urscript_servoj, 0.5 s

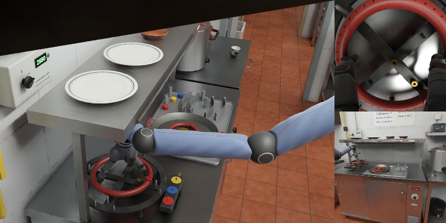R joints 47 6 -5 52 46 -92 110, 1032 -386 67, 11 -11 -99, -91 -41 -6, 152, tips 0 -86 179, 15 104 173, -15 105 171. Torso joints 938. Base. Camera 959 775 1070, -7 -86 -51, -100 5 5
servoj([0.8233, 0.1023, -0.0956, 0.9011, 0.7964, -1.6127, 1.9274])
rq_move(0)
set_thumb([0.000, -0.086, 0.179])
set_index([0.015, 0.104, 0.173])
set_middle([-0.015, 0.105, 0.171])
set_torso([0.938])
set_base([0.000, 0.000, 0.0000])

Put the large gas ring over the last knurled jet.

servoj([0.8180, 0.0942, -0.0813, 0.8899, 0.7929, -1.5897, 1.9246])
set_thumb([0.000, -0.104, 0.169])
set_index([0.015, 0.115, 0.164])
set_middle([-0.015, 0.107, 0.169])
set_base([0.000, 0.000, 0.0001])
